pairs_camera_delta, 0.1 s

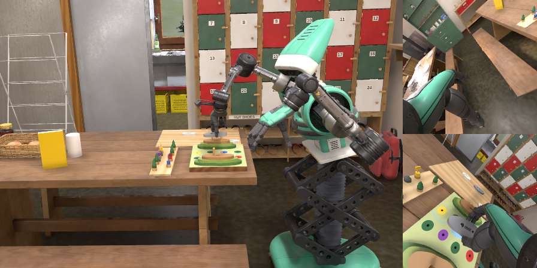R 68 -5 1930, 4 96 29, -10 -29 95, 36, tips 15 22 124, 24 72 125, 6 74 125, -10 43 56, -22 42 51. L 217 35 1281, 4 96 29, 100 -5 2, 96, tips 15 12 123, 21 -106 124, 4 -106 125, -13 -107 122, -28 -104 102. Base. Camera 693, -3 -96 -29

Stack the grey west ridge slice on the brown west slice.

R: position x=+4 y=+18 z=-58 rotation rx=+0.0 ry=+4.7 rz=+1.6 grip=-15 thumb thumb_x=+3 thumb_y=+32 thumb_z=-11 index index_x=-2 index_y=-16 index_z=-4 middle middle_x=-1 middle_y=-16 middle_z=-6 ring ring_x=+0 ring_y=+0 ring_z=+0 little little_x=+1 little_y=-1 little_z=+0 | L: position x=+0 y=+0 z=+0 rotation rx=+0.1 ry=+0.0 rz=+0.0 | base forward=+0 left=+0 turn_left=+0.0
